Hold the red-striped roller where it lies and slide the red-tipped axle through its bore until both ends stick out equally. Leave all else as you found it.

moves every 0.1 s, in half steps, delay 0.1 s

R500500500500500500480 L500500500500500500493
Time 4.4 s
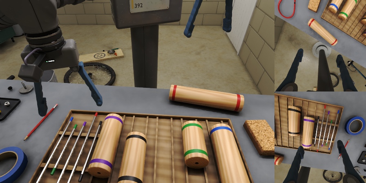C539 R453579335500600500402500479124e393532391 L554559396500600500402500479124e630507428

R500500498498502500500 L501506496500494500500
R499502496496504501460 L502514487500486500485
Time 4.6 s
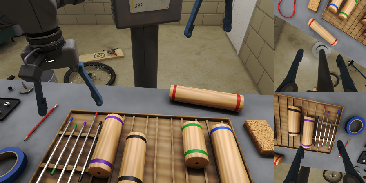C539 R453579335500600500402500480124e393532391 L554559396500600500402500479124e630507428

R501506494494508499500 L504524479500476500500
R500510492492512500460 L506532470500468500482
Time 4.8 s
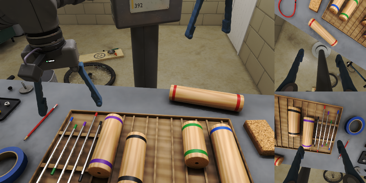C539 R453579335500600498402499481103e393533391 L554560394500600500404500473109e630508428

R500518490490514500461 L507540464500460500500
R500526488488516500461 L508546458500454500493
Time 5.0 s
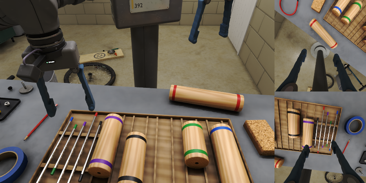C539 R453580334500600496401499485067e393533392 L555563392500600500407500463101e630511427

R500536488487516498500 L508552456500452500500
R499544486487518498480 L508554456500450500492
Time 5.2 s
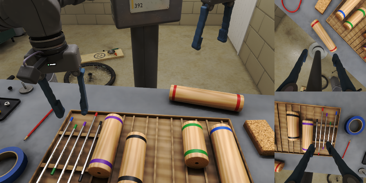C539 R453583333499600492401499490044e392535392 L555567388500600501413500451094e629513426

R499548486485518499500 L508556458500450500500
R499552486485518499485 L508556458498448500496
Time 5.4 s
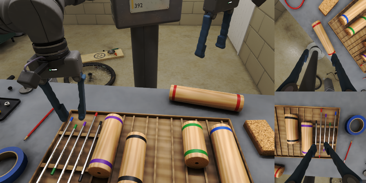C539 R453587332499599489400499495024e391537393 L556572385500600501420500440086e629516425

R500550488487518498500 L506556460498448500500
R500546490487516498500 L507556462498450498500
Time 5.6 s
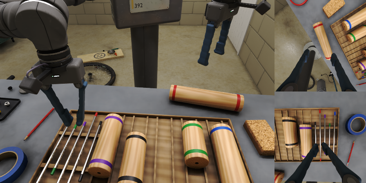C539 R453591331499599485400499500013e391539394 L556576381500600500430500429082e628520424

R498540492490514500500 L506556468500452498500e492548489
R498536492490512500500 L505554473500452500500
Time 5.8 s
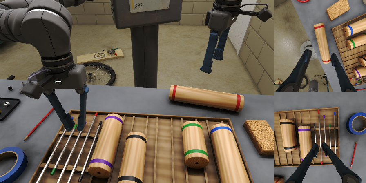C539 R453595330498598482400499504013e390541395 L557581378500600501440500420082e627523423

R499530494490512500500 L504548479500456500500
R499526494492510500500 L503544483498460500500
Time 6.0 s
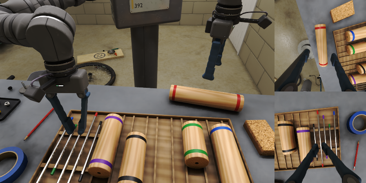C539 R453597329498598480400499507013e390542395 L557585376500600501451501413082e627527422

R499520496494508499500 L502538489498466500500
R499516496494508499500 L502534491498472500500
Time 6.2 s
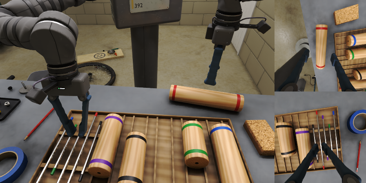C539 R453599329497597478400499510013e390543396 L557588375500600500461500408082e627530422

R501514496 L501530494500480500500
R500514498 L501530496
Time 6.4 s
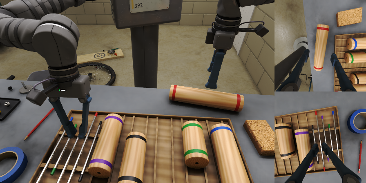C539 R453600329497597477401500512013e389544396 L558591375500600500467500406082e627532422

R500510498 L500524498
hold
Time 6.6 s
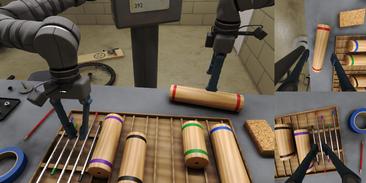C539 R453601329497597476401500512013e390544396 L558593375500600500469500405082e626533422

hold
hold
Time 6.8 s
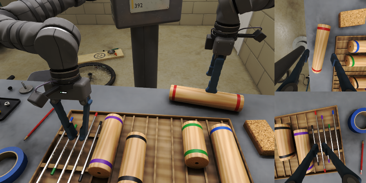C539 R453601329497597476401500512013e389545396 L558594375500600500469500405082e626534422

hold
R499516496 L500522500
R498534492 L500544500
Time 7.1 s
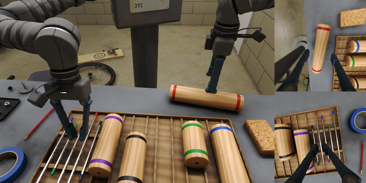C539 R453601328497597476401500512013e390545396 L558594375500600500469500405082e626534422

R498548488 L500564500
R500554488 L500572500498498500494
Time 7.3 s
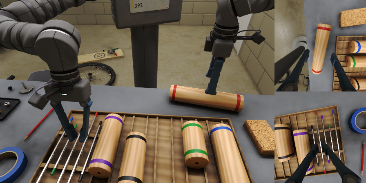C539 R452604328497597476401500512013e390546396 L558598375500600501469500405082e626536422

R500550488 L500572502
R500546490 L500564502
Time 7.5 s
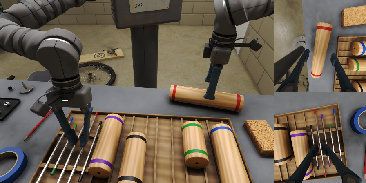C539 R452609327497597476401500512013e391548396 L558603375500600500469500405082e626540423

R498536490 L500554500
R498530492 L500542500
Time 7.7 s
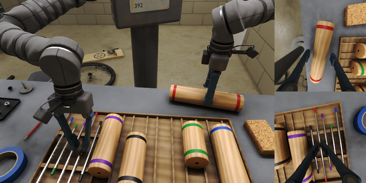C539 R452612326497597476401500512013e391550396 L558609375500600500470500405076e626542423

L500526500e496522503
hold
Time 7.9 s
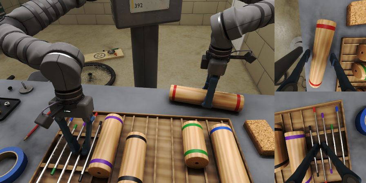C539 R452615325497597476401500512013e392551396 L558612375500600500470500405076e626544424

hold
R500502500500500500487 L500502500500500500460
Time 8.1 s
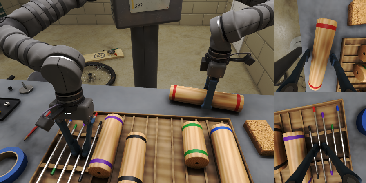C539 R452615325497597476401500512013e392551396 L558613375500600500470500405076e626545424

L500500500500500500460
L500500500500500500460
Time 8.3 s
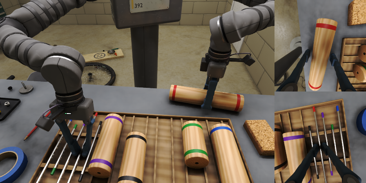C539 R452615325497597476401500512013e392551396 L558613375500600500470500405074e626545424

R500500500 L500500500500500500460
L500500500500500500490
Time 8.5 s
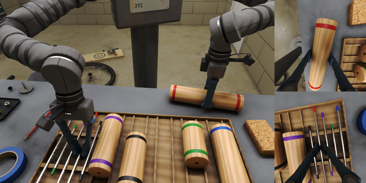C539 R452615325497597476401500512006e392551396 L558613375500600500470500405058e626545424

L500500500500500500490
L500500500500500500490
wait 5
R500482500
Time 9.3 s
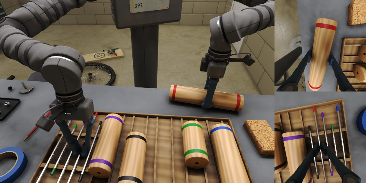C539 R452615325497597476401500512006e392551396 L558613375500600500470500405058e626545424

R500464502
R502440508
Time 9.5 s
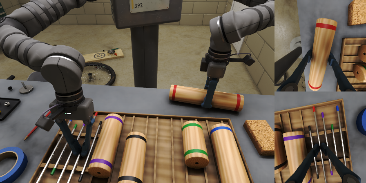C539 R452614325497597476401500512006e392550396 L558613375500600500470500405058e626545424

R506428519
R519430553
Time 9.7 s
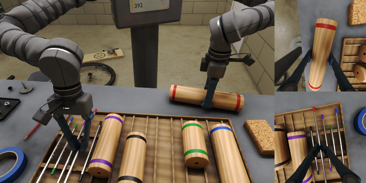C539 R452608326497597476401500512006e391548396 L558613375500600500470500405058e626545424

R531438588500498500500
R541454616500486498500
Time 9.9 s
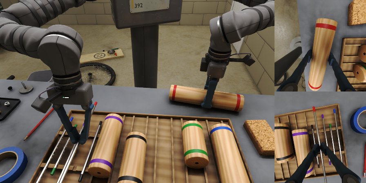C539 R455603332497597475401500512006e389545397 L558613375500600500470500405058e626545424

R546468630501472496500
R549482635503460493500
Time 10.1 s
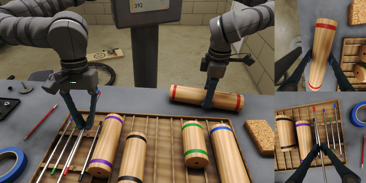C539 R458599342499597474400501507006e386543399 L558613375500600500470500405058e626545424

R552492639504454491500
R551498635504450489500
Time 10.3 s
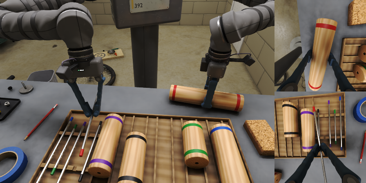C539 R462598352504597475400503494006e383543402 L558613375500600500470500405058e626545424

R550500629504448489500
R548500619504448489500
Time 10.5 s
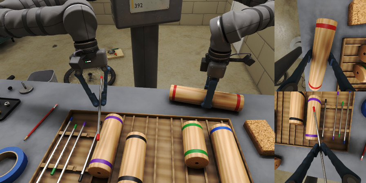C539 R466598363511597477402506481006e380543405 L558613375499600500470500405058e626545424

R546500611506448489500
R545500603506448491500
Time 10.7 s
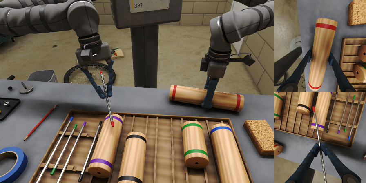C539 R470598372516596479406509467006e379543407 L558613375499600500470500405058e626545424

R543500593506448491500
R541502584506450491500
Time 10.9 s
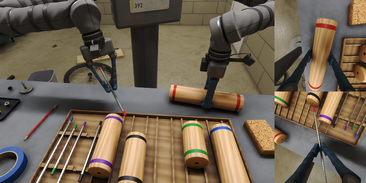C539 R473598380521596484412512454006e378544408 L558613375499600500470500405058e626545424

R539506574506450491500
R537516566508450490500
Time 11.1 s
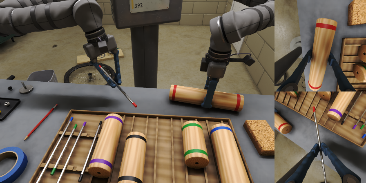C539 R476599386526596488420514442006e378544408 L558613375499600500470500405058e626545424

R536526556509450492500
R532536549509450492500
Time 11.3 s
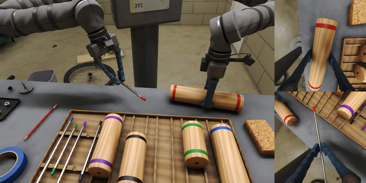C539 R479600391529596495429518432006e378546408 L558613375499600500470500405058e626545424

R528542539509450492500
R525544532507452493500
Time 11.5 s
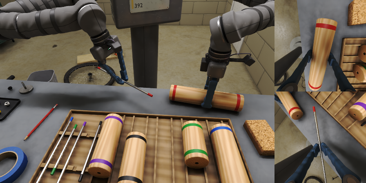C539 R482604395531595501440521423006e379549408 L558613375499600500470500405058e626545424

R523542524507454495500e519540494
R522536516507458496500
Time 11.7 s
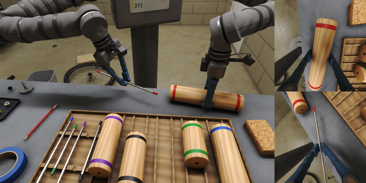C539 R483607397532594507451523416006e380552408 L558613375499600500470500405058e626545424

R516528511506464497500
R514522507506470497500
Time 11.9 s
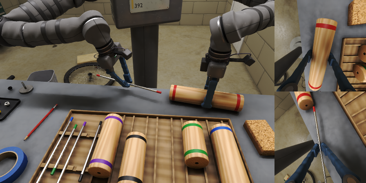C539 R485610398532594513460526412006e383554406 L558613375499600500470500405058e626545424

R513516504504478497500
R516510501502486500500
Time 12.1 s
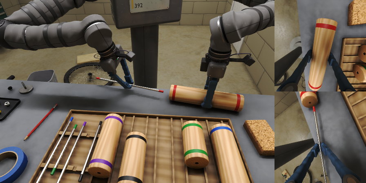C539 R486611398532593516467527409006e384556406 L558613375499600500470500405058e626545424

R520506496
R516502497
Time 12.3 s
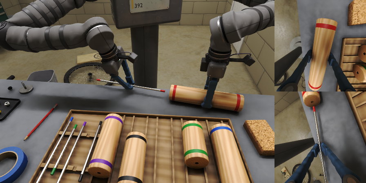C539 R487612398531593517470527409006e386557404 L558613375499600500470500405058e626545424

hold
hold
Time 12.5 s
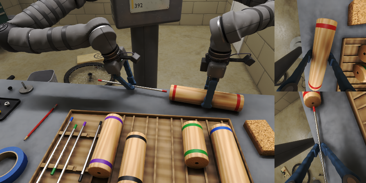C539 R488612398531593517470527409006e387557403 L558613375499600500470500405058e626545424

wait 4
R504500499
R508502498
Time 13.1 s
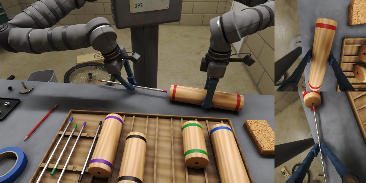C539 R489612398531593517470527409006e387558403 L558613375499600500470500405058e626545424

R509502496
R511500496
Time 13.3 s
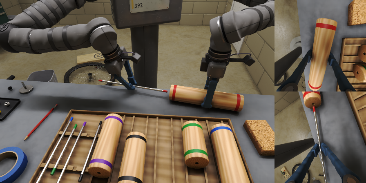C539 R489612398531593517470527409006e388558403 L558613375499600500470500405058e626545424

R511500496
R513500495
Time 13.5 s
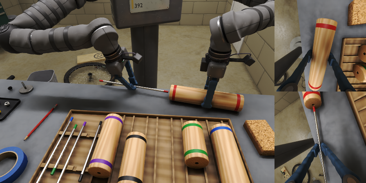C539 R490612397531593517470527409006e388558402 L558613375499600500470500405058e626545424

R515500495
R517500495
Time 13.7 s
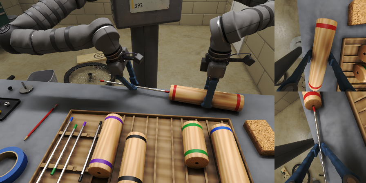C539 R491613397531593517470527409006e390559401 L558613375500600500470500405058e626545424

hold
hold
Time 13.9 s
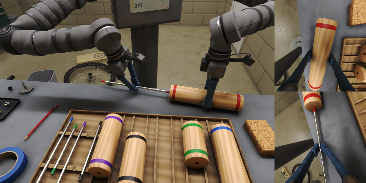C539 R493613397531593517470527409006e391559400 L558613375500600500470500405058e626545424

R502498500
hold
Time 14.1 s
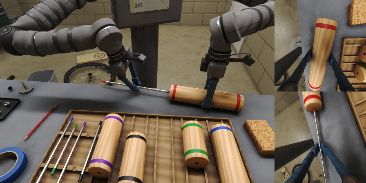C539 R493613396531593517470527409006e391559400 L558613375500600500470500405058e626545424

hold
R517500495
R535500489
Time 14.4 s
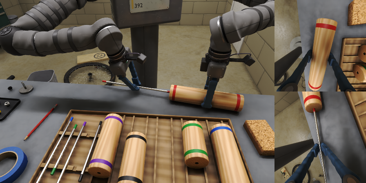C539 R494613396531593517470527409006e391559400 L558613375500600500470500405058e626545424

R555498481502498500500
R568498474
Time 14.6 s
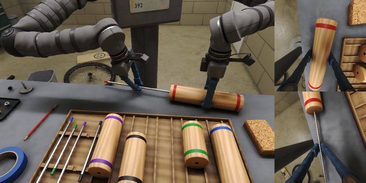C539 R497613395531593518470527409006e395560397 L558613375500600500470500405058e626545424

R580498472500498500500
R586498471
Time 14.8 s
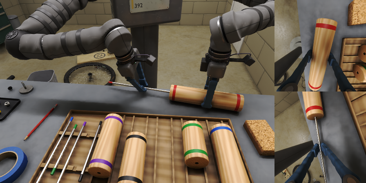C539 R503612393531593519471528409006e401561393 L558613375500600500470500405058e626545424

R582498474
R575498475
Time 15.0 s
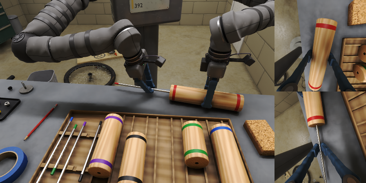C539 R510612391530593518471528408006e408562390 L558613375500600500470500405058e626545424

R561498480
R550500484500500498517
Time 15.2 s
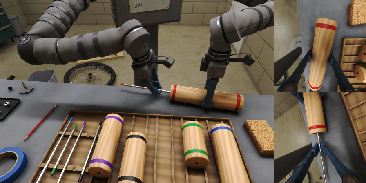C539 R516612389530593519471528408006e414563387 L558613375500600500470500405058e626545424

R533500490
hold
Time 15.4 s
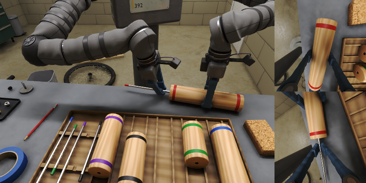C539 R519612388531593519471528408012e417563386 L558613375500600500470500405058e626545424

hold
R496500501
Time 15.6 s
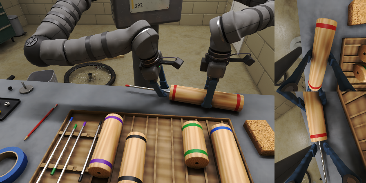C539 R520612388531593518471528408023e418563386 L558613375500600500470500405058e626545424

R469502510500500502500e472504514
R439502520
